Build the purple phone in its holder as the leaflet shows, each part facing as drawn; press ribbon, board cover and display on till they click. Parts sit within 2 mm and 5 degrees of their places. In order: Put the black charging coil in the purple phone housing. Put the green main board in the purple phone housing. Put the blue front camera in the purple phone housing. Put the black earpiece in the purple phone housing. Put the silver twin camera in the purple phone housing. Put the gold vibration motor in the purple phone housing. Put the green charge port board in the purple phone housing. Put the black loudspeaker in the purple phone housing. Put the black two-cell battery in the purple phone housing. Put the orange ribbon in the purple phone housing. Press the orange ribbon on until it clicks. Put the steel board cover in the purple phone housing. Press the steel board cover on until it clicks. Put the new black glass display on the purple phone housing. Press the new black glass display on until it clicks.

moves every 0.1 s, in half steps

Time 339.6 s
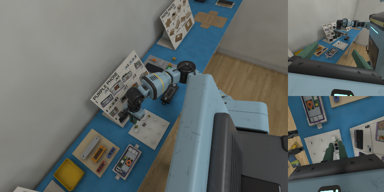C560 R463702324481595474418499557017e540657376 L459641188502515599599516495110e504694123

R492500483500512500500
R488502469499520498500
R483502460499528498500
R479502452499534498500
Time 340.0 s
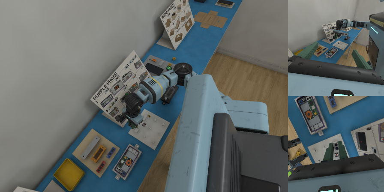C560 R460702317478595477429500570017e536658374 L459641188502515599599516495110e504694123

R478500451497538500500
R477502449497538500500
R479502448497536500500
R479502448497536500500
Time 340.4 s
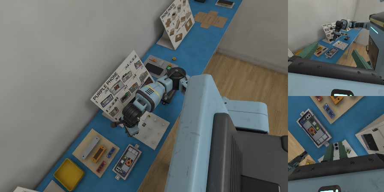C560 R455703306473594482451502587017e528660368 L459641188502515599599516495110e504694123

R478504451497538500500
R478506451497538500500
R480506449497536500500
R480506449497536500500
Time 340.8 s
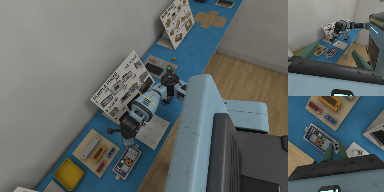C560 R451704295469594488477504597017e519662361 L459641188502515599599516495110e504694123

R479508452497538500500
R479510452497538500500e459504456
R479510452497536500500
R478510451497536500500
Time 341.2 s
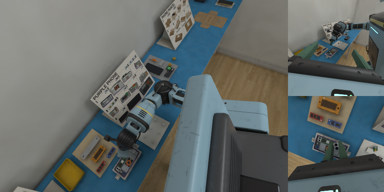C560 R446706285467594495504506600017e510664351 L459641188502515599599516495110e504694123

R481510451498536501500
R481512451498538501500
R481512451497538503500
R481514451497536503500
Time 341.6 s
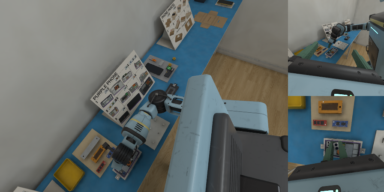C560 R442709274465594503532508595017e503666339 L459641188502515599599516495110e504694123

R481516451498536501500
R482524455498534501500
R484536461498530501500
R490548478498518501500
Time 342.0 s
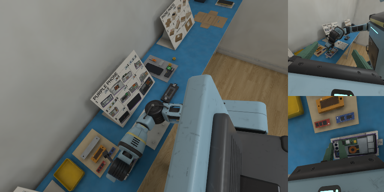C560 R439714266466594510551509585017e498670325 L459641188502515599599516495110e504694123

R495550491
R500536500
R500518500500500500500
R500506500
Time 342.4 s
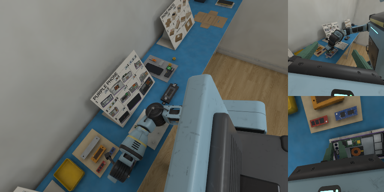C560 R438721265466594511554510584017e499673323 L459641188502515599599516495110e504694123

hold
hold
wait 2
R500504500500502500500
R500508500
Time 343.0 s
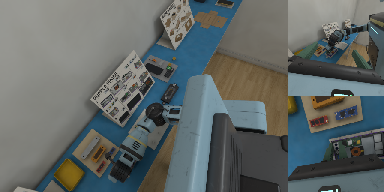C560 R438722265466594511554510584017e499673323 L459641188502515599599516495110e504694123

R500508500
R500506500
hold
hold
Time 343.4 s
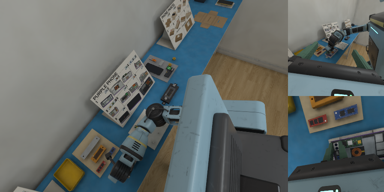C560 R438723265466594511554510583017e499674323 L459641188502515599599516495110e504694123

hold
R500500500501500502504
hold
R500500500500500500500
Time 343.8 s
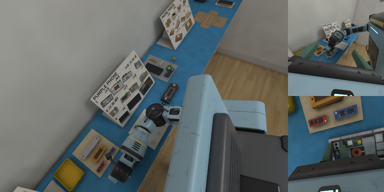C560 R438723265466593511554510583021e499674323 L459641188502515599599516495110e504694123

hold
R500498500
R500494500
R500492500
hold
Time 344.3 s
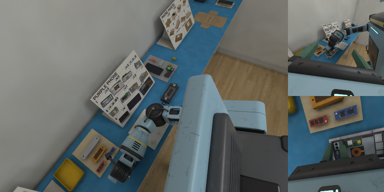C560 R438722265466593511554510583021e499674323 L459641188502515599599516495110e504694123

hold
hold
R500486500500500500503
R503470503
R509450514501502502500
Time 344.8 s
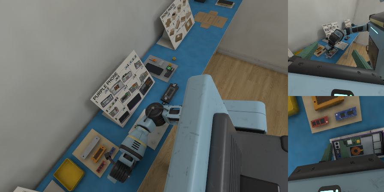C560 R438719265466593511554510583024e498672324 L459641188502515599599516495110e504694123

R518442532503504500500
R532456556504508502500
R546476576504510502500
R552488587506512501500
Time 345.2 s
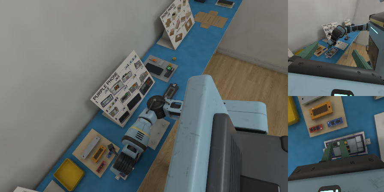C560 R445710276465593515558509581024e501669334 L459641188502515599599516495110e504694123

R553492591507512502500e540492575
R554494590507512502500e541472580
R554494590508512501500e543470576
R554498590507512499500e551484569
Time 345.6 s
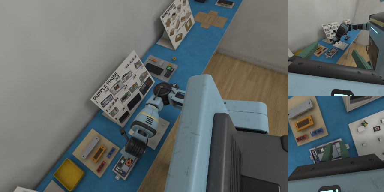C560 R456708295465591523565506576024e510665351 L459641188502515599599516495110e504694123

R554500590506512501500e558492566
R553502588507512502500e563494562
R554506590508512501500e568494558
R553506588507512499500e572492555
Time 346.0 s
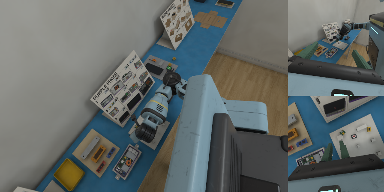C560 R468708314466589530571504570024e524664365 L459641188502515599599516495110e504694123

R553508588507512499500e577490554
R555510587506512501500e580488548
R554514585506512501500e584488543
R548518579507510502500
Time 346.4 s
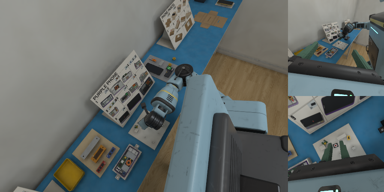C560 R480710333469588537577501563024e542661376 L459641188502515599599516495110e504694123

R544528570506508501500
R527540543504506499500
R509544518
R500532503
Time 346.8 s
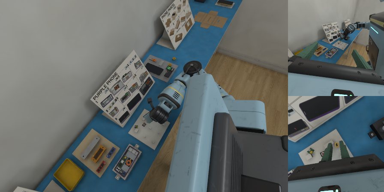C560 R486718343470586541580499560024e552662379 L459641188502515599599516495110e504694123

R499518498
hold
hold
R500500500
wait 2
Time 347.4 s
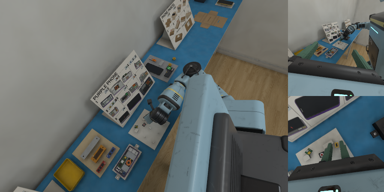C560 R486720343470586541580499560024e552663379 L459641188502515599599516495110e504694123

R500510500500500500494
R500522500
R499528498
R499524498
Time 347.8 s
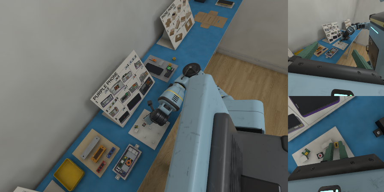C560 R486725343470586541580499560018e552665378 L459641188502515599599516495110e504694123

R500514500
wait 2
R500500500500500500497
R500500500500500500496
hold
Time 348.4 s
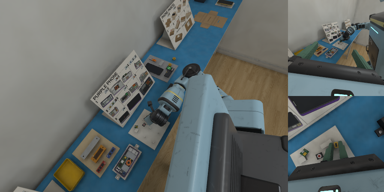C560 R486726343470586541580499560018e552666378 L459641188502515599599516495110e504694123

hold
hold
R500500500500500500497
hold
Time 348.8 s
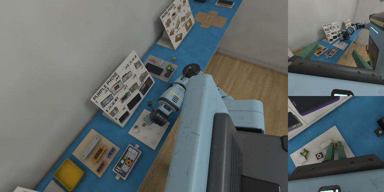C560 R486726343470586541580499560012e552666378 L459641188502515599599516495110e504694123

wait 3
R500484500
R499464498e497480505
R498438494500496500500e496468508
R496426488500488500500
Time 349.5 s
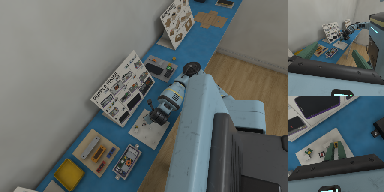C560 R486721343470586541580499560012e552662379 L459641188502515599599516495110e504694123

R490442478498476501500
R485474466498468501500
R481492461498464501500
R480496459498462501500
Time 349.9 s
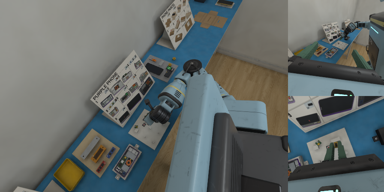C560 R483711336461586532564500577012e551659379 L459641188502515599599516495110e504694123

R482494458498460501500
R483494457497460503500
R482496458497462503500
R482498458497462500500e493492501
